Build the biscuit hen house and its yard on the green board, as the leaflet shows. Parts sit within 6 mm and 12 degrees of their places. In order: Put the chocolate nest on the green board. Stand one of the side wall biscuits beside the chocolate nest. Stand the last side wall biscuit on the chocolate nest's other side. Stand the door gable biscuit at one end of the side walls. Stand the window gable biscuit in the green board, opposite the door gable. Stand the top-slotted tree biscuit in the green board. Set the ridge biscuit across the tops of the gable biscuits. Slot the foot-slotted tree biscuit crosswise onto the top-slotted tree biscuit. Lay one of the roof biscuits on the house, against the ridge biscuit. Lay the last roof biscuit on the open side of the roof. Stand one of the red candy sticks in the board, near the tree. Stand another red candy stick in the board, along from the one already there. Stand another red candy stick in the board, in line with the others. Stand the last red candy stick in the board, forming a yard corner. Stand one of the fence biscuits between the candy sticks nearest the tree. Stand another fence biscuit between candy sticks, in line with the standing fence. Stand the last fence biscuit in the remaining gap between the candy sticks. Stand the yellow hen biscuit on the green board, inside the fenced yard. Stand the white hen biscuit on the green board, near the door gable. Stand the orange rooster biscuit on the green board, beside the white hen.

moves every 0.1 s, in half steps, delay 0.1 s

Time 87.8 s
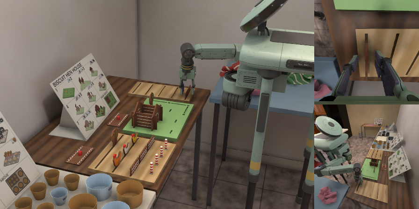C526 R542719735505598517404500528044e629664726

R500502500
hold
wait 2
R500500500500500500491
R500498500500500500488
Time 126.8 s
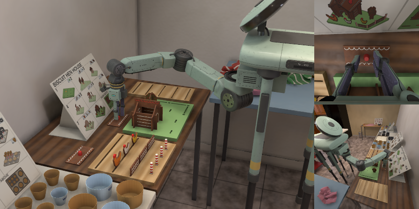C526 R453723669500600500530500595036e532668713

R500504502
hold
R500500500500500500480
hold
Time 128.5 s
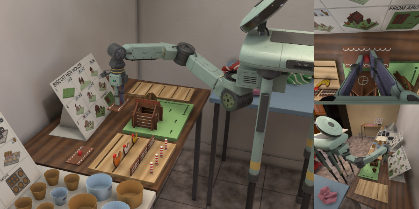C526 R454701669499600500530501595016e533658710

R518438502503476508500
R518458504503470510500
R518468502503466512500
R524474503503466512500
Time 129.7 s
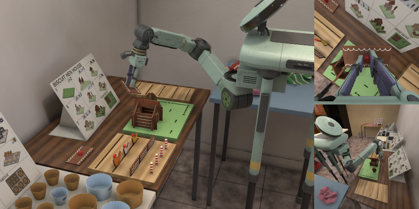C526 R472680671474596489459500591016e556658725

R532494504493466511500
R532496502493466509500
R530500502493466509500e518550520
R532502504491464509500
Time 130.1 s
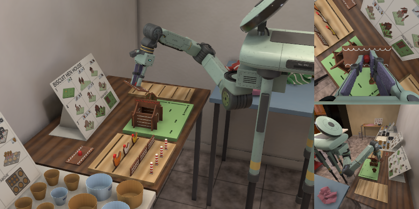C526 R479679671470593477437499577016e562668730

R532502504491466509500
R532504502489466509500
R530506500489466507500
R530508502489466507500
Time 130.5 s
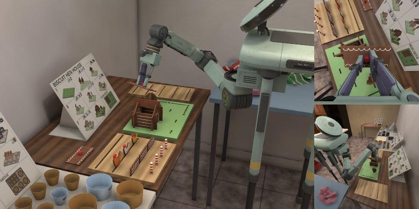C526 R486680672472588462419500559016e565679733

R528510501489464507500
R522512499487466505500
R519518496488468503500
R520538488492476501500
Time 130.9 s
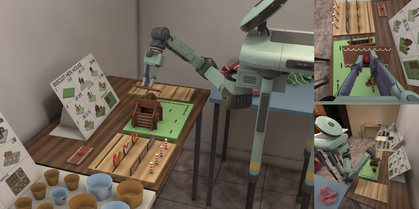C526 R491683672480583448407500537016e566689734

R518556482496484502500
R510560481
R502548484
R499526492
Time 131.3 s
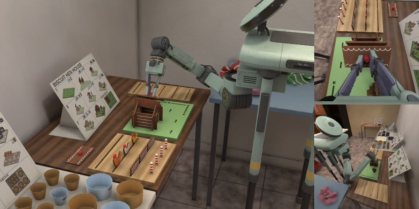C526 R493695668483582446405500530016e568699734

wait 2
R500500500
hold
R500502500498498500500
R498502498
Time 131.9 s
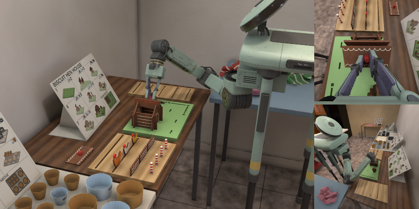C526 R493696667483582446405500530016e568700733

R498504498
hold
R500506498
R498510496
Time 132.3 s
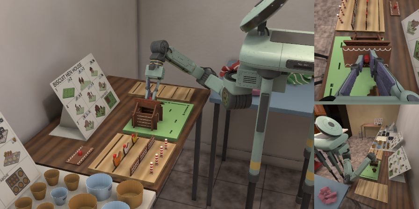C526 R493697667483582445404500529016e568701733

R498512496
R500508498
R500504500
hold
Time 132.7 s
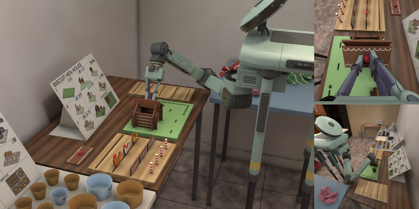C526 R493699666483582445404500529016e568702733

hold
hold
R500500498500500500507
hold
R500500500
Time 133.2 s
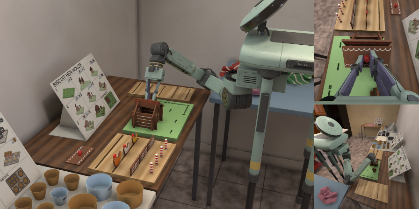C526 R493699666483582445404500529017e568702733

hold
hold
hold
R505480513
R503462527
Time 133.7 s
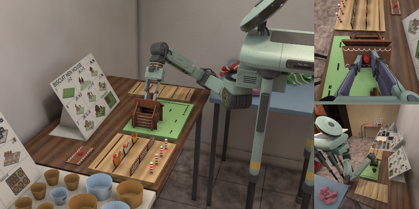C526 R493698667483582445404500529023e568701733

R484458534504500498500e495454505
R464466536510500497500e484426502
R452478531521502494500
R449492524529502491500e467402488
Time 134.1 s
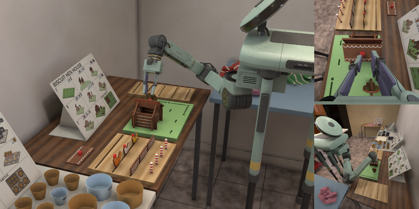C526 R489691673484584448404500529023e567692734

R439500519533502490500e462392479
R433504518535502490500e455392469
R433508518533502492500e450404460
R440510517533502492500
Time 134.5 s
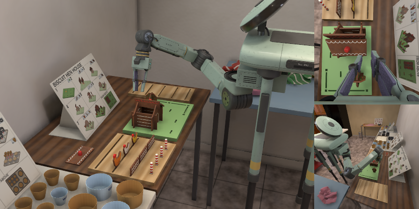C526 R475690678492595471405501530023e555666727

R448512516535504492500
R450516514533504492500
R446526514525502493500
R442540515519500496500
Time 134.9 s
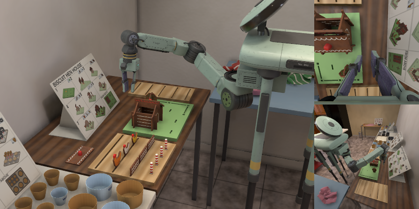C526 R463693682499600494405501532023e543658718

R454554511510500499500
R473556505
R488536503
hold
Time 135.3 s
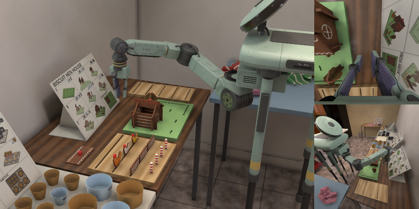C526 R455703684500600500405500533023e538662715

R500502500
hold
hold
hold
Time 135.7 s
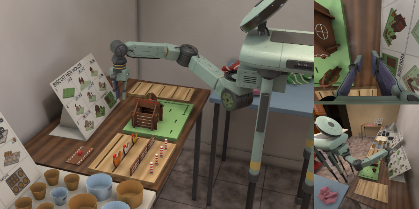C526 R455704684500600500405500533023e538662715

hold
B499503500
B499508500
B499513500
B498517500
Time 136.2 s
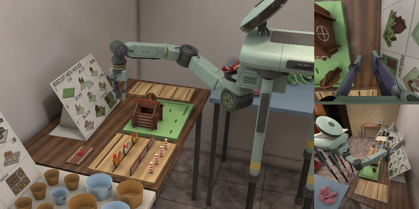C526 R454704681500600500405500533023e537662713

B498520500
R500498498 B497524500
B497528500
B497531500
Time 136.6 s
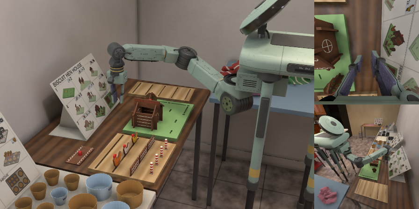C526 R452704671500600500405500533023e535662702

B497533500
B496536500
B496538500
B496540500
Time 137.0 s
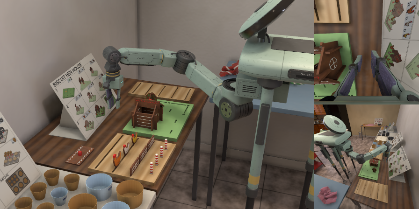C526 R449704656500600500405500533023e531662688

B496542500
B496543500
B495544500
B495544500
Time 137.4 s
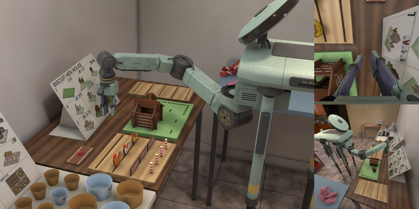C526 R444704638500600500405500533023e527662669

B495544501
B496544500
B496544500
B496542500
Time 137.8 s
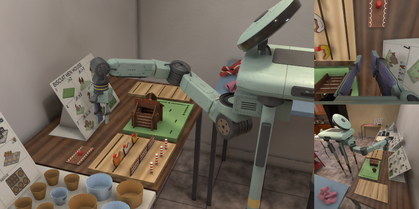C526 R440704619500600500405500533023e523662651

B496541500
B496538500
B496536500
B497533500
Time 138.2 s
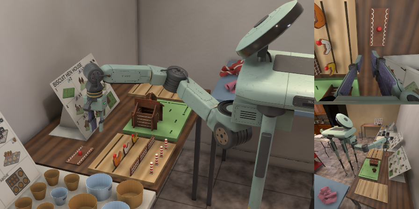C526 R436704602500600500405500532023e519662634

B497530500
B497527500
B497523500
B498520500
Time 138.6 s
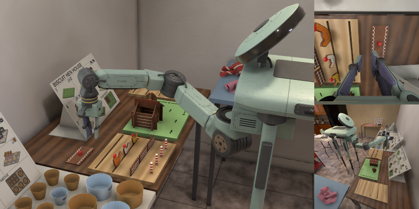C526 R434704591500600500405500532023e517662622

B499516500
B499513500
B499508500
B499504500
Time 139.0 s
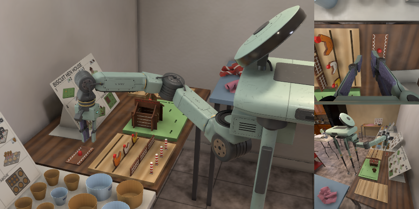C526 R432704585500600500405500532023e515662617

hold
hold
hold
R491480505500500500512
R479466510
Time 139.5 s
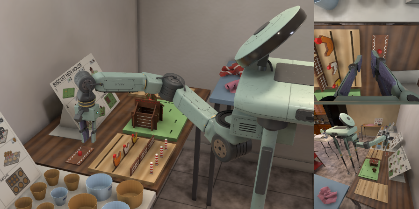C526 R432704585500600500405500532023e515661616

R460492517
R447534524
R453564523
R466572516
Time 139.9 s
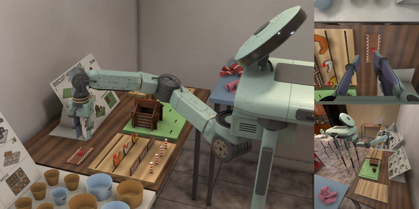C526 R423705589500600500405500533035e508664611

R483564508
R492552503
R498530502
hold
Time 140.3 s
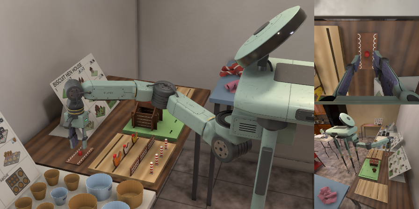C526 R420717591500600500405500532035e507669612

hold
hold
R500516500
R500530500
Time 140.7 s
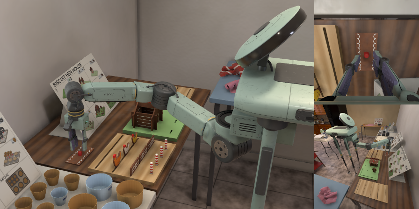C526 R420719591500600500405500533035e507670612

R500534500
R500526500
R500514500
hold
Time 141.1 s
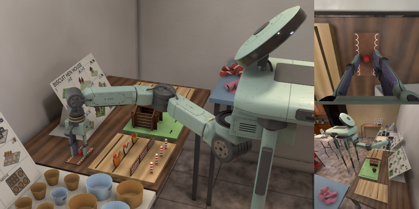C526 R420724591500600500405500532035e507672613

hold
R500498500500500500480
hold
hold
hold
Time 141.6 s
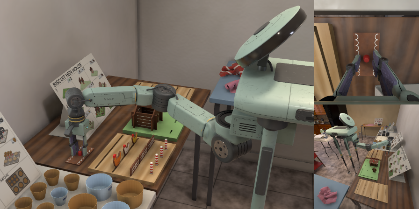C526 R420724591500600500405500532026e507672613

hold
hold
hold
hold
R505480505
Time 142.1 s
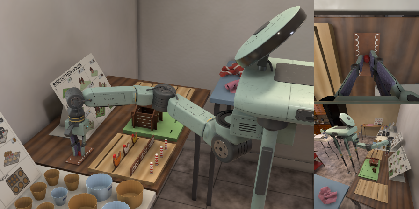C526 R420724591500600500405500532016e507672613

R515458510
R532446522502504500500
R545450531502510502500
R541466531503520506500
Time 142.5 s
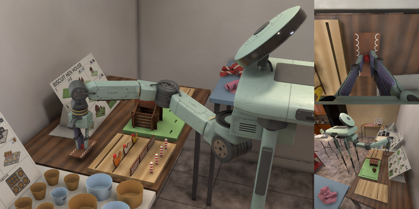C526 R426714595499600501407498536016e513667617

R529478524505530511500
R524486519505534511500
R527484523507534511500
R535482528509536511500
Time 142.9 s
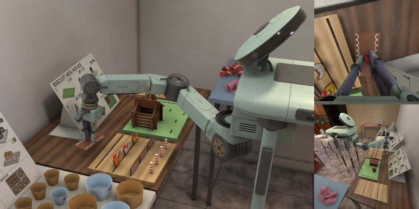C526 R432710600491599507418489557016e523663622

R541480531509536511500
R546478536509534509500
R550478538509534509500
R550478538509534509500
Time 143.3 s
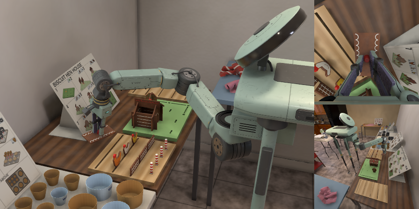C526 R442706608486598517437478575016e535658627

R550478538511534507500
R550476538511536505500
R550476538511536505500
R550478538511534505500
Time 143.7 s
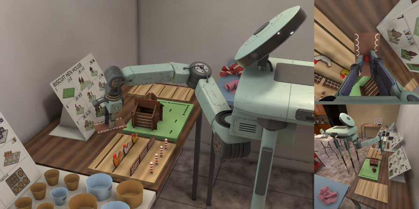C526 R453701616487595529460468586016e546652628

R552478540514534504500
R552476540514536504500e532488502
R550478536514534502500e521508509
R550480538514536502500e520502504
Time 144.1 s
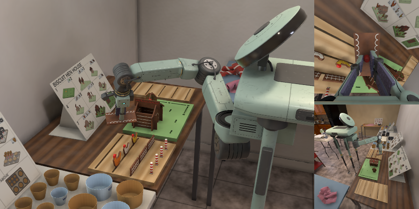C526 R463696623491592539482460590016e553649628

R546480536514536500500e519486496
R543482531514536500500
R535486526514534498500
R529490524514534498500
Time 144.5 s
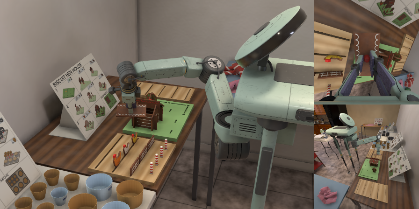C526 R474692631505586550508449586016e557646627

R528492521512534497500
R539496531510526497500
R549502542506516497500
R541518541
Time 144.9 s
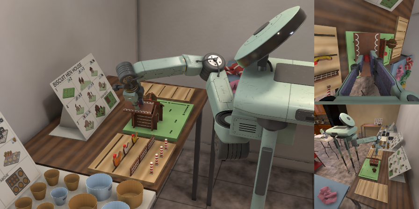C526 R482691638516582555524443578016e560643626

R525530529
R511522513
R504508504
hold
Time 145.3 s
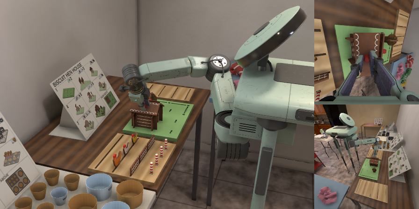C526 R486696642517582555524443578016e563645628

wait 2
R500502502
R498504504502500500500
R498504502
R500504500
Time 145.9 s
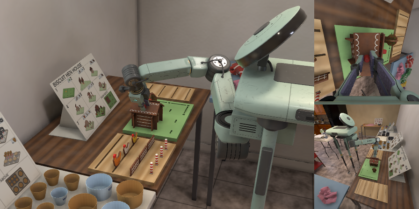C526 R485696642517582555524442578016e563645628

R502506502
R502510504
R502510504
R502508504
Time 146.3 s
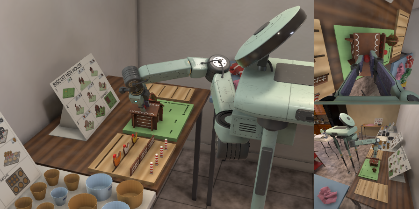C526 R485698643517582555524442578016e563646628

hold
R500502500
hold
hold
R500500500500500500508
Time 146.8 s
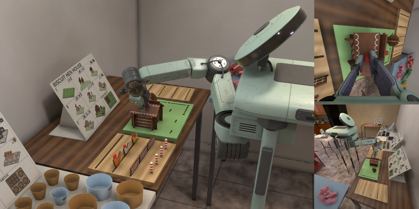C526 R486699643517581555524442578016e563646628

hold
hold
hold
hold
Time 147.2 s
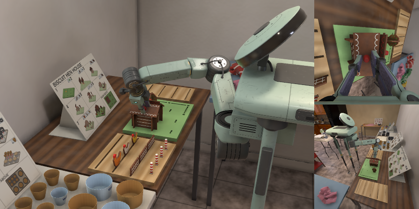C526 R486699643517581555524442578024e563646628

hold
R495482487
R492462469
R488450444
R489452424498500500500
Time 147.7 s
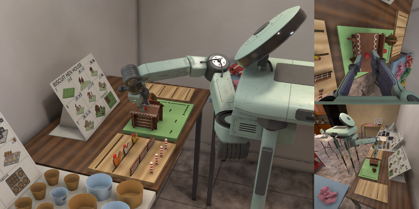C526 R484692637517581556524442578024e561643626

R490466410494500501500
R493482405487502505500
R496494399477502505500
R496500397471502507500e479514506
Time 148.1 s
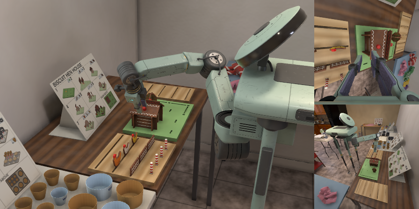C526 R482687616514587548526450583024e556640624

R496506395473502509500
R496510393475502507500
R498510393475502505500
R498512393475502505500
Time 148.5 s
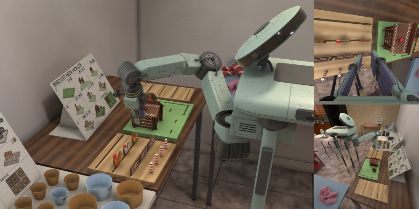C526 R481688593510595531529468590024e550641624

R498512393477502507500
R496512393477500507500
R496514393473500507500
R496516397471502509500e459538507
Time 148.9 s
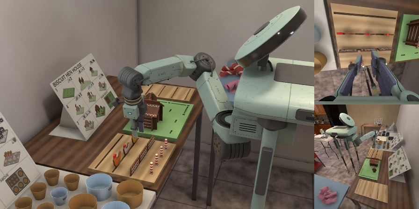C526 R481691570505599515531484594024e543642622

R497520403475502507500e450552510
R498526413479502506500e453540503
R498536433
R499542456494500501500
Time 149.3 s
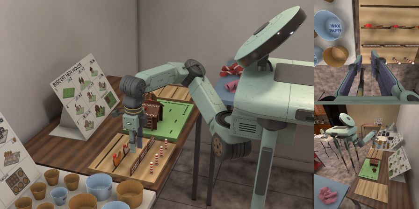C526 R480696552501600502533498595024e534649622

R499532476
hold
hold
hold
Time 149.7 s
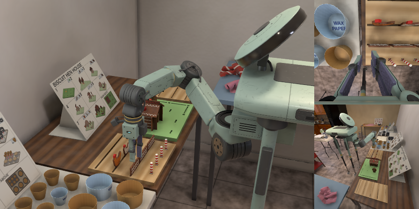C526 R480700549500600500532500595024e532650622

hold
B500496500
B499489500
B498481500
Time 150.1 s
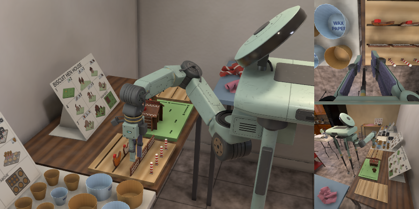C526 R481700550500600500532500595024e532651623

B497474500
B497469500
B496464500
B496462500
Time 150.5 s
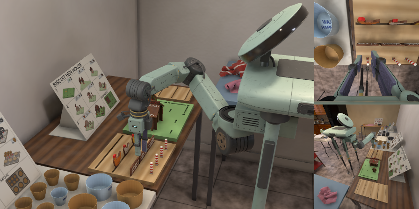C526 R485700561500600500532500595024e537651632

B496461500
B496462500
B496465499
R500500498 B496468500
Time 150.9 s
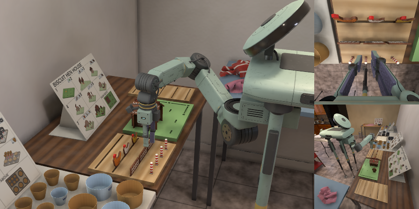C526 R493700578500600500532500595024e545651651

B497473500
B498479500
B499487500
hold
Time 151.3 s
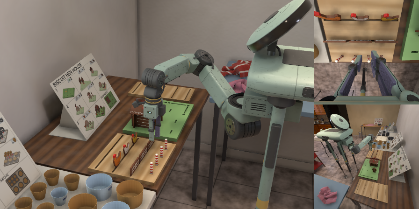C526 R498700587500600500532500595024e549651660

hold
hold
hold
hold
